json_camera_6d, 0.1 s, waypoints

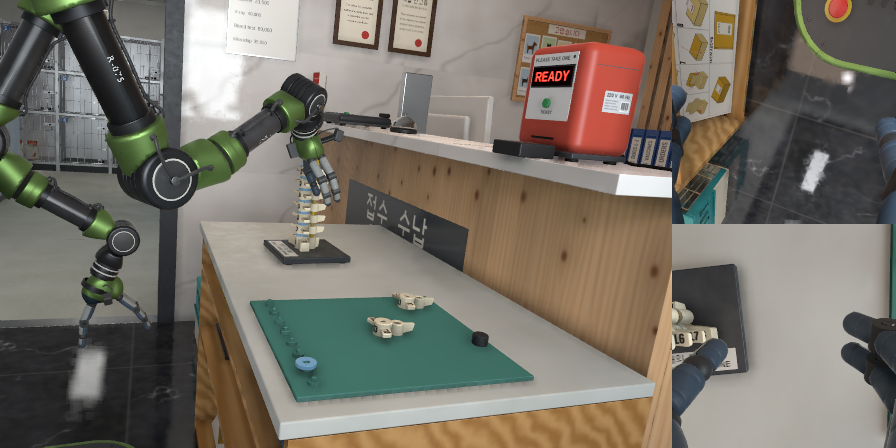R -29 -69 1211, 28 90 33, 38 22 -90, 81, tips 0 -49 146, 12 48 147, -12 48 146. L -534 260 1293, 13 94 31, -89 24 -38, 126, tips 0 75 145, 12 -74 147, -12 -74 147. Base. Camera 1118, 9 -97 -21
{"right": {"position": [-0.029, -0.069, 1.211], "rotation": [0.881, -0.382, 0.278, 0.378, 0.216, -0.900], "gripper": 0.081, "thumb": [0.000, -0.049, 0.146], "index": [0.012, 0.048, 0.147], "middle": [-0.012, 0.048, 0.146]}, "left": {"position": [-0.534, 0.260, 1.293], "rotation": [0.432, 0.225, -0.873, -0.893, 0.244, -0.378], "gripper": 0.126, "thumb": [0.000, 0.075, 0.145], "index": [0.012, -0.074, 0.147], "middle": [-0.012, -0.074, 0.147]}, "base": [0.000, 0.000, 0.000]}

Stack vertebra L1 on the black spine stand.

{"right": {"position": [0.018, -0.025, 1.170], "rotation": [0.862, -0.429, 0.269, 0.382, 0.202, -0.902], "gripper": 0.083, "thumb": [0.000, -0.051, 0.146], "index": [0.012, 0.050, 0.147], "middle": [-0.012, 0.050, 0.146]}, "left": {"position": [-0.533, 0.260, 1.292], "rotation": [0.430, 0.227, -0.874, -0.893, 0.249, -0.374], "gripper": 0.126, "thumb": [0.000, 0.075, 0.145], "index": [0.012, -0.074, 0.147], "middle": [-0.012, -0.074, 0.147]}, "base": [0.000, 0.000, 0.000]}
